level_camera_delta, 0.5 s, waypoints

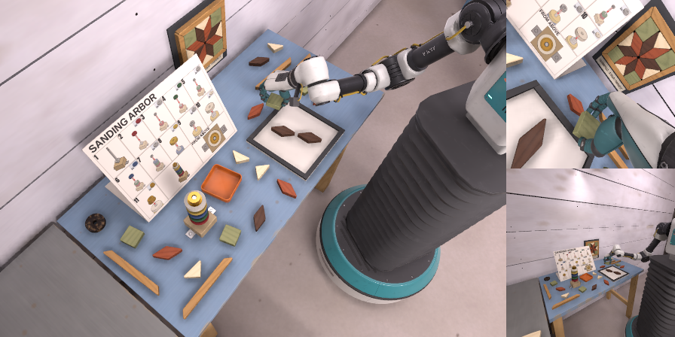R 101 975 794, 5 99 12, -92 -1 38, 46, tips 15 17 125, 24 78 125, 6 78 125, -10 41 59, -22 41 53. Base. Camera 1051, 2 88 48, 100 -3 0

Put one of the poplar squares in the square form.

R557515485500529499486t500505499i500497499m501497499r500500500l500500500 B500500500
